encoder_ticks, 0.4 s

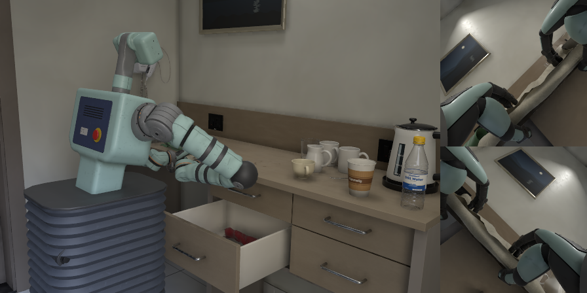R joints 52 48 -82 133 -13 -109 129, 463 -90 833, 79 11 -61, 60 7 80, 32, tips 13 17 104, 18 62 105, 4 62 105. L joints 47 37 -75 127 -16 -104 118, 468 39 834, 79 -11 -61, -60 7 -79, 41, tips 13 -10 105, 18 -67 106, 4 -61 106. Torso joints 163. Base. Camera -674 -1306 1259, 67 71 -20, 73 -69 2
2639,2596,1113,3556,1903,810,3521,32,13,17,104,18,62,105,4,62,105,2588,2467,1195,3494,1866,863,3392,41,13,-10,105,18,-67,106,4,-61,106,163,0,0,2048

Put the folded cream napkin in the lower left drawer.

2640,2596,1118,3560,1906,808,3516,19,13,23,104,18,54,105,4,54,105,2586,2464,1197,3502,1866,856,3385,25,13,-17,104,18,-57,105,4,-51,105,163,0,0,2048
